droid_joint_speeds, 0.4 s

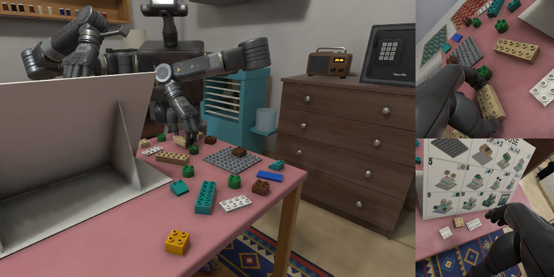R joints 108 45 -61 118 -112 102 -115, 528 -167 191, 0 0 -100, 100 0 0, 96, tips 15 -12 123, 21 106 124, 4 106 125, -13 107 122, -28 104 102. L joints 118 21 -104 120 70 -105 140, 475 90 28, 0 0 -100, -73 -69 0, 57, tips 16 -12 124, 23 -85 125, 6 -84 125, -10 -41 58, -21 -40 53. Torso joints 103. Base. Camera 1223 198 317, -93 -3 -36, -3 100 0

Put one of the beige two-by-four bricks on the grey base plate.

[0.01, 0.00, 0.01, 0.00, 0.01, 0.01, 0.00, 0.00, 0.000, 0.000, 0.000, 0.000, 0.000, 0.000, 0.000, 0.000, 0.000, 0.000, 0.000, 0.000, 0.000, 0.000, 0.000, 0.22, 0.71, -0.03, 0.33, -0.37, 0.62, -1.30, 0.56, 0.000, 0.000, 0.000, 0.000, 0.000, 0.000, 0.000, 0.000, 0.000, 0.000, -0.002, -0.004, -0.001, -0.002, -0.002, -0.003, 0.000, 0.000, 0.000]
